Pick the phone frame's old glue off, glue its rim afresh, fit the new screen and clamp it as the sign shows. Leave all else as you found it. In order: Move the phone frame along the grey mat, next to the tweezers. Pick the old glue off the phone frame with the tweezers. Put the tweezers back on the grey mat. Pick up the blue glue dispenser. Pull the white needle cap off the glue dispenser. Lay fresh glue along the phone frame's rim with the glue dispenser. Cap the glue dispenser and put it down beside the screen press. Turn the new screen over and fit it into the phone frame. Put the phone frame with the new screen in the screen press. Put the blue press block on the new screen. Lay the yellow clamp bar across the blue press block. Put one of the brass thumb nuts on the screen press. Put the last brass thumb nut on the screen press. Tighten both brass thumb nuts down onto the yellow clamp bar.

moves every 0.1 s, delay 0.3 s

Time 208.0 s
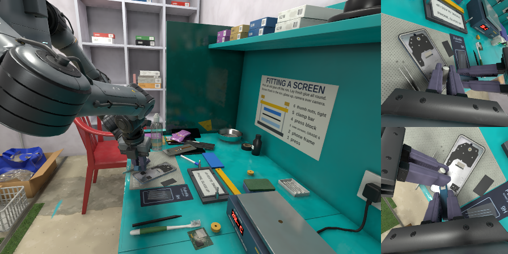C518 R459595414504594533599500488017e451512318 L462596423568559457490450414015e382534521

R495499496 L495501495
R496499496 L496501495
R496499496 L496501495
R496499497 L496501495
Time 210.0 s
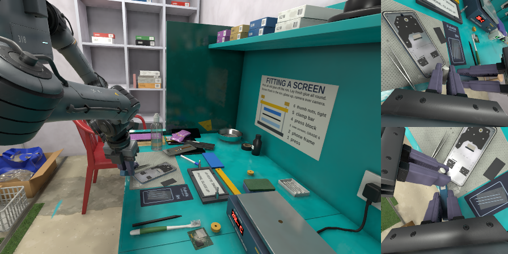C518 R450595405504594533599500488017e446511309 L453596415568559457490450414015e380538516

R498499495 L498502494
R501499495 L500501494
R502499496 L502501495
R504499496 L503501495
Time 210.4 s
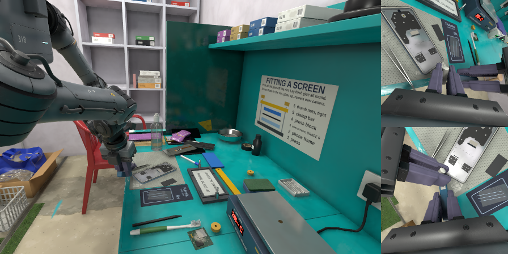C518 R448595403504594533599500488017e445511307 L452596413568559457490450414015e379539515

R504499497 L504501496
R504499496 L504501495
R504499496 L504501495
R504499496 L504501496
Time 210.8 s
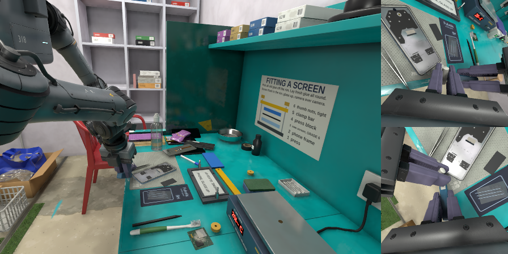C518 R449595401503594533599501488017e444510305 L453596411569559457490450414015e380539513

R504499497 L503499497
R503499497 L503497499
R503499498 L503496500
R502498498 L502495500
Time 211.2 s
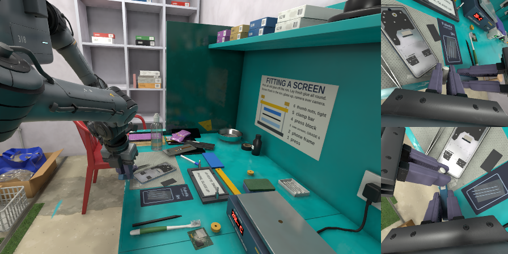C518 R451595399504594533599500488017e444509304 L454596409568559457490450414015e381540512

R501497498 L501494500
R500496499 L501495500
R500497499 L501496501
hold
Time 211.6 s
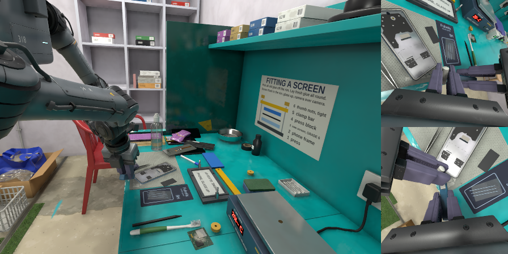C518 R452594399504594534599500488017e444509303 L455594409568559457490450414015e382540512

L500499500
R500500500
hold
hold
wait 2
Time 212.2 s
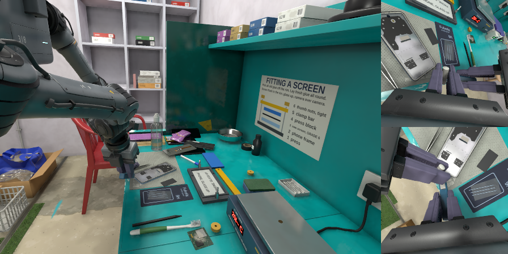C518 R452593398504594534599500488017e444508302 L456592409568559457490450414015e382539512

L499500501
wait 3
R500493500 L498496523
R500486500 L496492543498498501500
R502484503 L500494537486488506500
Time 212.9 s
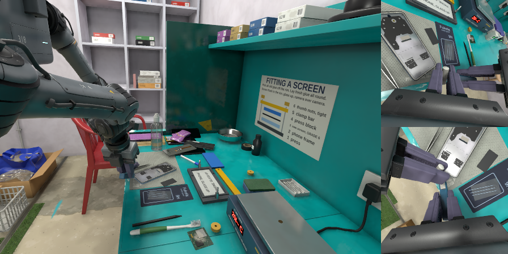C518 R452593398504594534599500488017e444508303 L455592409568559457490450414015e382539513

R505485502 L507499517473477512500
R509487499501502500500 L514503503468472515500
R512490500503503499500 L519506501467472515500
R513492503505503499500 L520508503467473515500
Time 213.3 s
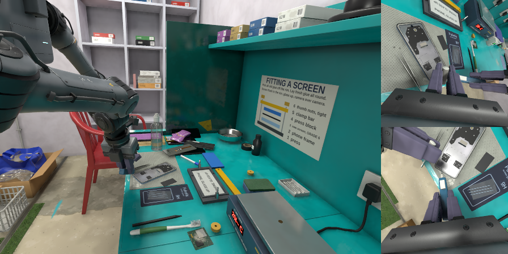C518 R452588399504594534599500488017e445506302 L455590422569558457499442418015e377534522

R514493504505502499500 L520510503467474515500
R515494502504502499500 L521510502466474515500e496512483
R515495501503503499500 L522508501468475514500
R515494503504503499500 L519499497479484509500
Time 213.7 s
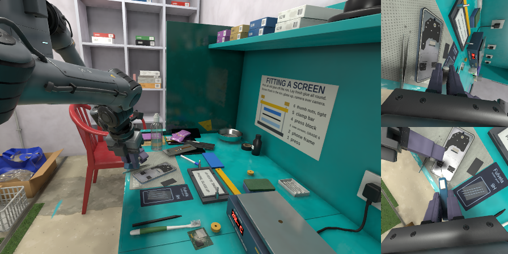C518 R457583399506593538599500485017e445504300 L462592423573555459542417463015e372539517

R515494503504502500500 L516491491490493504500
R514495502504502500500 L515487488498499501500
R515494502504503499500 L514485487503502500500
R515494502503503499500 L513485487504503500500
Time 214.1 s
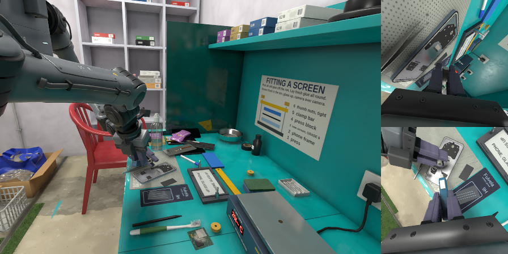C518 R463581400509590543598499481017e444503299 L471595423575553461562423517015e371544509

R513494503503502500500 L512486487503502500500
R508497502502501500500 L507491489502501500500
R503499500 L501494490
R499500500500500500500 L497496490
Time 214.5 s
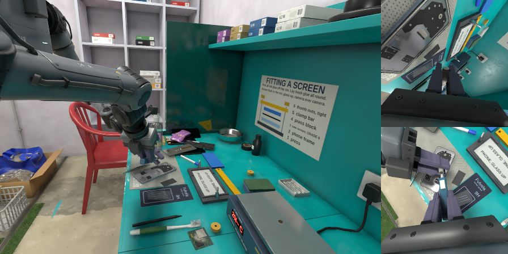C518 R470578401511588547597500477017e443502297 L477589417575554461563424515015e376545505

L496495487
R500501503 L496494485
L496492483
L496493484
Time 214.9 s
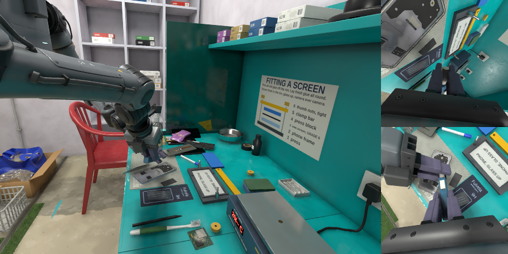C518 R472577400512587548597500476017e443501297 L479587414574555462563424513015e379546503

L496493486
hold
hold
L499497498
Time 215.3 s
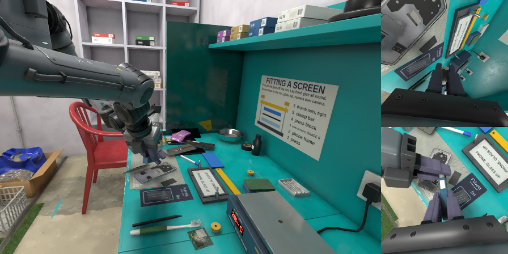C518 R472577399512588547597500476017e443501296 L479586412575556464563424514015e379546501

L501500507498503499517
L501501507499502499500
L500501503
hold
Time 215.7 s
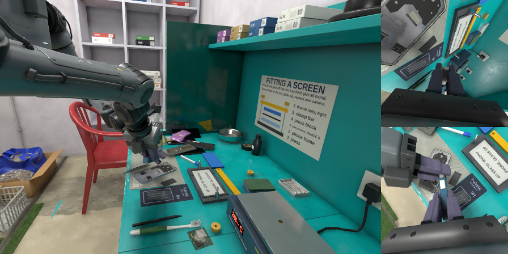C518 R472577400512587548597500476017e443501297 L479586413574555462563424514015e379546502

hold
hold
L498499504501500500504
L490492516505501501500
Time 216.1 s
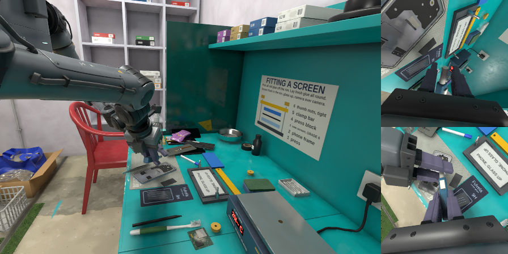C518 R472578401512587548597500476017e443502297 L479587414574554461563423513032e379545503

R504501499500503500500 L484486531511504503511
R524506492500516497500 L496493544519508506500
R547510482501530494500 L514503551526511508511
R559511475502536493500 L524507554529513510500
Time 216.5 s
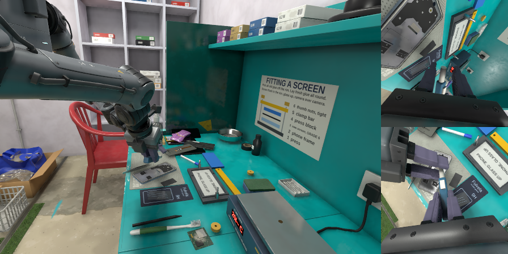C518 R472578401512587548597500476017e443502297 L476584419573557463564423508043e377544506

R559512474504536492500 L523508555529514512510
R557512475507536490500e493510500 L521508557528516514500
R557512475509536488500 L520507558526517515511
R557513476512535487500 L521506556524518516500
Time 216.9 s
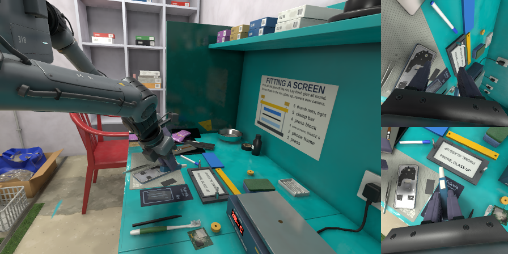C518 R492582393538584539577494437017e441504296 L482585441560576477570436469065e385536517

R553517478513532487500 L521506556523519517511
R541530485508521491500 L520506555522520519500
R529541495503509495500 L519505551519518519500
R518537500501502498500 L512502532511511512500
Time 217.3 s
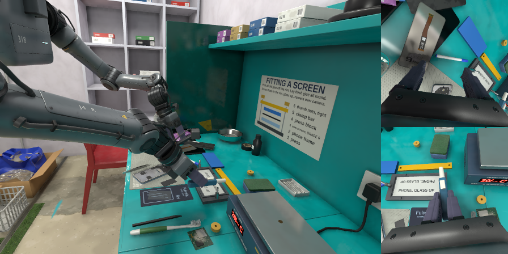C518 R516588382568570522534497406017e438510298 L492588465539592497566470431086e402527515

R507527501 L503500511504504504500
R500515500
hold
hold
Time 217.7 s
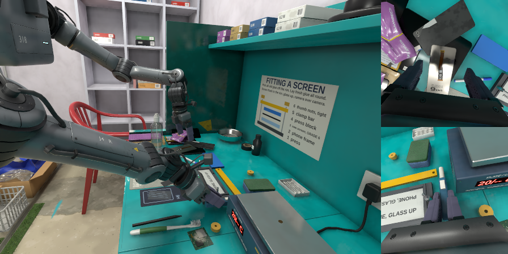C518 R528603379575564516521500402017e439520308 L499590483521597512552500415090e419515509

R500501500
hold
hold
R499501500500500500510 L498521500500498500500
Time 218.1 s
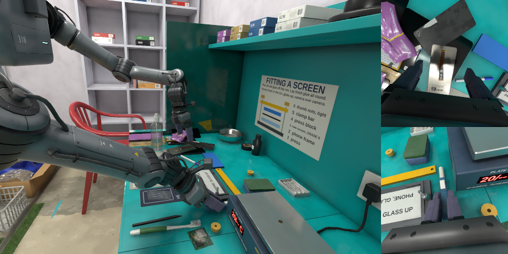C518 R528605379575564516521500402017e439521310 L498590483521597513552500415090e419515509

R499501500500500500507 L497540501500497500500
L496538501500498500500
L499525501
L501512501
hold
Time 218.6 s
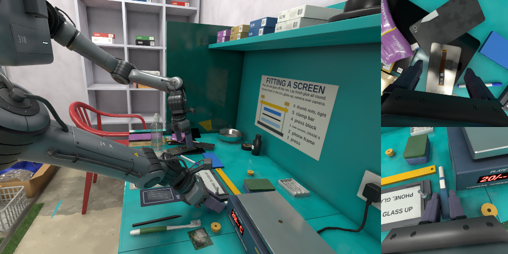C518 R528605379575565516521500402027e439521310 L497601483520597513555500416090e418518508

hold
hold
hold
hold
L500500500500500500460
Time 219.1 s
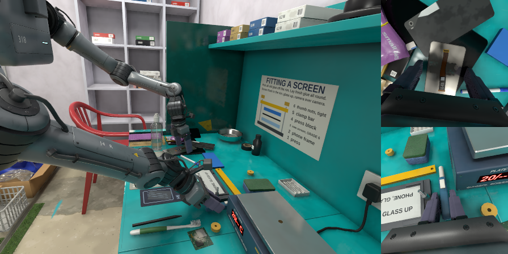C518 R528605379575564516521500402024e439521310 L497605483520597513555500416090e418520507

L500500500500500500460
L500500500500500500460
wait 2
L500500500500500500460
L500500500500500500490
L500500500500500500490
R494497498 L500489500500499500490
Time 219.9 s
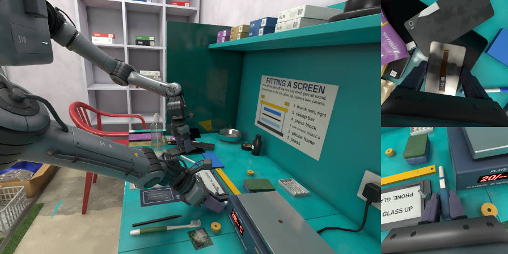C518 R528605379575564516521500402024e439521310 L497605483520597513555500416073e417520507

R482492495 L501470499
R474481493 L503459490496498495500
R472467494 L505459476488494485500
R475460502507499502510 L505463462480491477500
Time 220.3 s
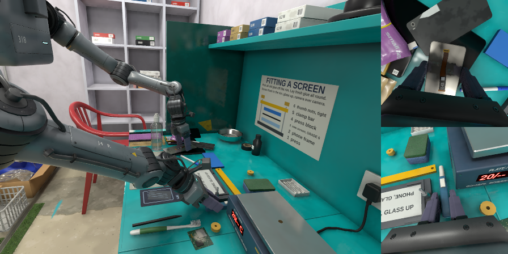C518 R526604378575564516521500402024e439521309 L497602483520597513555500417072e417519507

R480461514519497506500 L506465452473490472500
R486462524531494510524 L508463445468490470500
R491463532538492514500e496482483 L507461443465492470500
R493463537541490519538 L506459444463494472500
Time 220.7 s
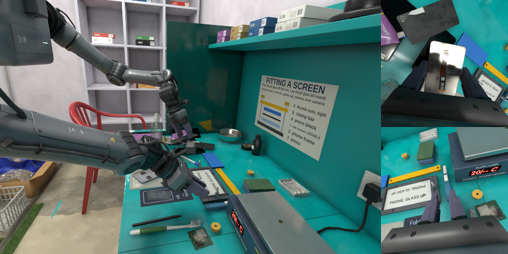C518 R514590379573564522522508403024e434515298 L499584471543590496559468426072e409521516

R493462539540488523500 L505459446461496473500
R492462537538487527530 L505458447460499475500
R491461536535485530500 L503458448460501476500
R491459535532483531515 L502467461469502482500
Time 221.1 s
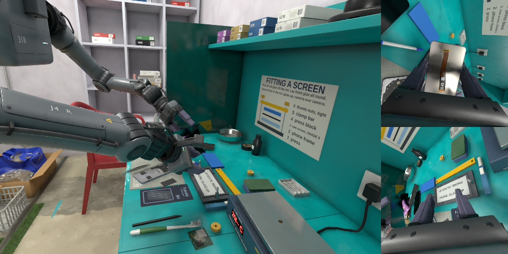C518 R510574393554554565524564427054e432508290 L501567446576554462542416465072e390531521

R491459534529481532500 L500484483485501491500
R493468526522484526500 L500496497
R497484513510492512500
R498497502502498503500
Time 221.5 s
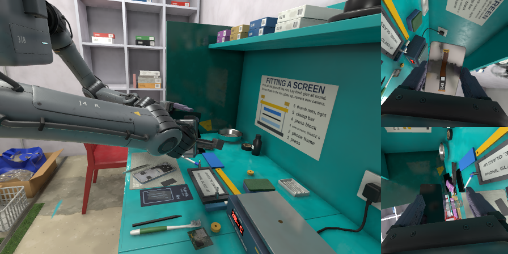C518 R506557408517527595499596473090e436509296 L502552427584507445516402512072e381542509

hold
hold
hold
hold
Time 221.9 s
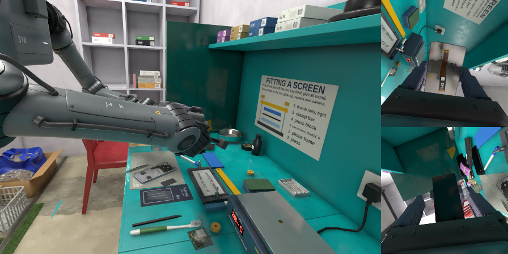C518 R505550413503514599484598486090e441512303 L502552427584505445515402513072e381543508

R501501500 L500500501
hold
R500500501
hold
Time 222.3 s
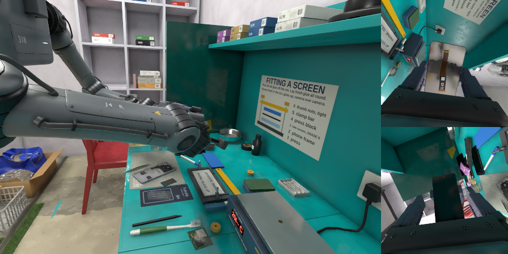C518 R505551413503514599484598486090e441512303 L502552427584506445515402513072e381543508

hold
R492500511501499500500
R484501521502498500500
R484501520502498501500
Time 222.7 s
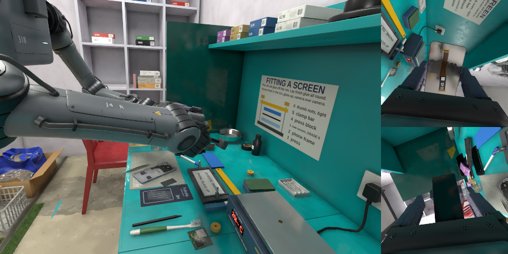C518 R505551414503514599484598486090e441512303 L502552427584506445515402513072e381543508

R489500512
R495499504
hold
hold
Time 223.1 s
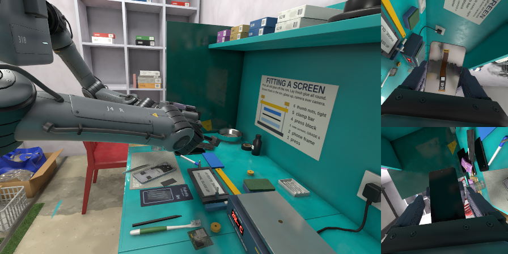C518 R500551421500512599484598488090e441514305 L502552427584506445515402513072e381543508

R500500500500500500460
R500500500500500500460
R500500500500500500460
hold
R500500500500500500460
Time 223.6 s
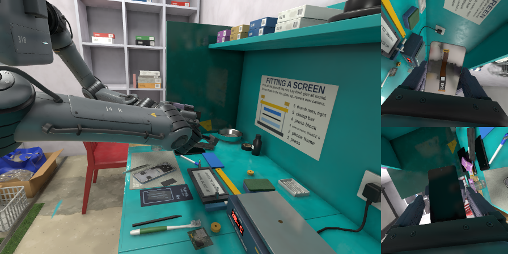C518 R499551421500512599484598488090e441515305 L502552427584506445515402513072e381543508

R500500500500500500490
R500500500500500500490
R501500500500500500490
hold
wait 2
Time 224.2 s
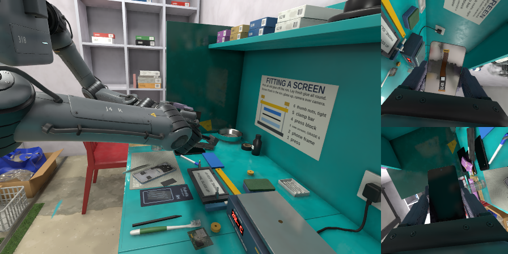C518 R499551421500512599484598488073e441515305 L502552427584505445515402513072e381543508

L500500500
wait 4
R499500499
hold
hold
hold
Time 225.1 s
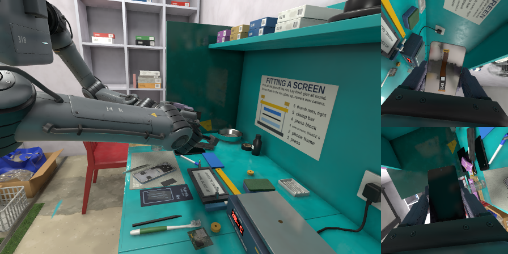C518 R499551421500512599484598488073e441515305 L502552427584505445515402513072e381543508

L500500501500500500516
hold
hold
hold
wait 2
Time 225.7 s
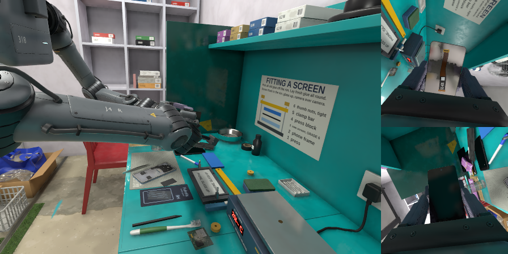C518 R499551421501512599484598488073e441515305 L502552427583505445515402513072e381543508

L498500501
L486499509
R498503501498500497500 L474499518503500499500
R484520503488504481500 L471502525517499498500
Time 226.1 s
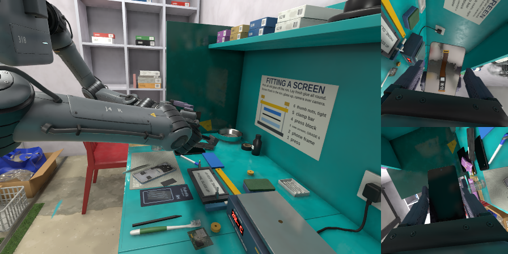C518 R499551421500512599484598488073e441515305 L502552427584505445515402513088e381543508

R470537504476507463500 L474504529533498497500
R463545503469505457500 L476506530543500497500
R463545502466502458500 L478507531546503498500
R464544501463498461500e500505506 L480506533547506499500
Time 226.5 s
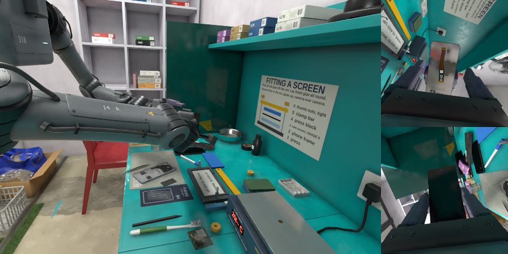C518 R496554422505520598496598480073e440514303 L493552435584510447513401502088e373540516

R464544500460494464500 L479506533547509501500
R466543499457491468500 L478507533546512503500
R469542497457490473500 L477507533545515505500
R479538497472494484500 L476506533544517507500
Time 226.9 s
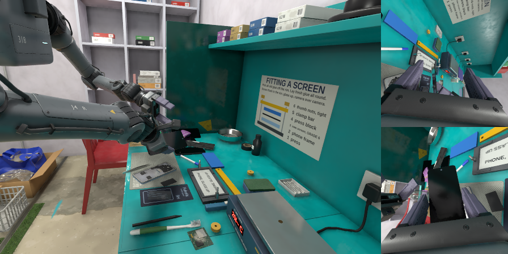C518 R480574423532556577547561436073e437514300 L483555449584538460507421439088e371527531

R490534497490498494500 L479505531540518508500
R498521497 L487503519524512506500
R500506498500500500500 L496502506508504503500
hold
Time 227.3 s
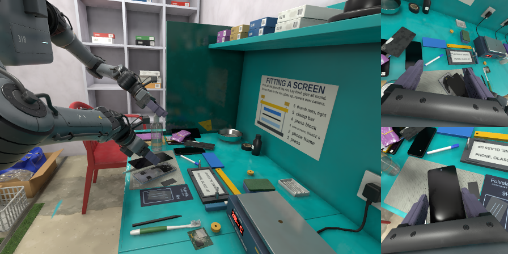C518 R467592423549575544568498427073e440522313 L473558464574563479491479403088e373514542

R500500500
hold
hold
L500500498
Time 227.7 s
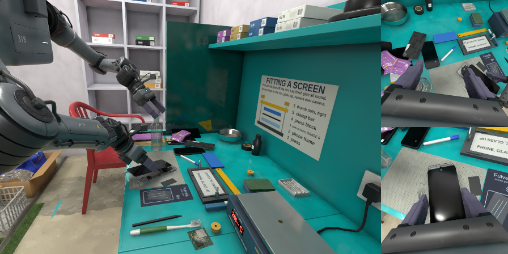C518 R466597422549576543568496427073e439524314 L470558469569571487481501402088e376510543

hold
hold
L500500499
hold
hold
